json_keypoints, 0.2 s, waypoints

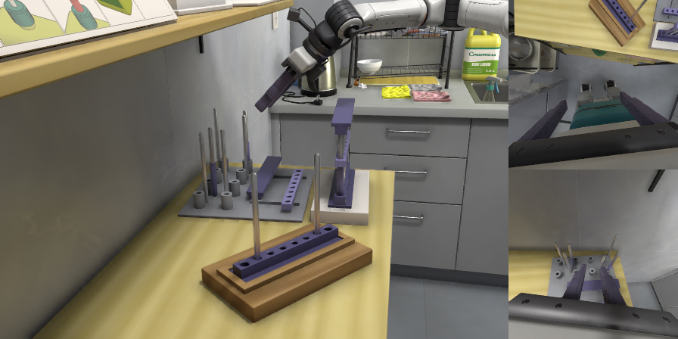R 542 -514 221, 62 -32 -71, -46 -89 0, 34. L 210 34 328, 0 0 -100, 0 -100 0, 128. Camera 600 649 493, -2 -94 -35, -100 4 -4
{"right": {"points": [467.0, -475.5, 306.4, 554.3, -489.8, 220.9, 529.6, -537.9, 220.8]}, "left": {"points": [210.2, 34.5, 447.5, 210.1, -39.6, 327.6, 210.1, 108.4, 327.4]}}

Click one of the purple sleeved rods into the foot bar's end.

{"right": {"points": [466.3, -529.4, 302.7, 553.0, -540.6, 216.1, 529.5, -589.4, 215.9]}, "left": {"points": [210.6, 34.4, 447.2, 210.5, -39.6, 327.2, 210.6, 108.4, 327.2]}}
